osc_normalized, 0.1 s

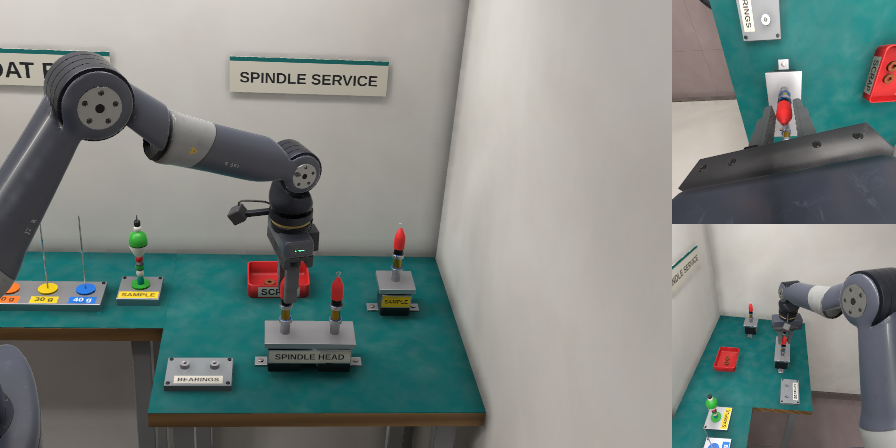R 583 79 151, -1 0 -100, 6 100 0, 28. Base. Camera 186 -1042 921, 34 81 -48, 93 -36 6

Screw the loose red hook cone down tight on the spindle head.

[-0.001, 0.003, 0.000, -0.001, 0.002, 0.005, 1.00, 0.000, 0.000, 0.000]
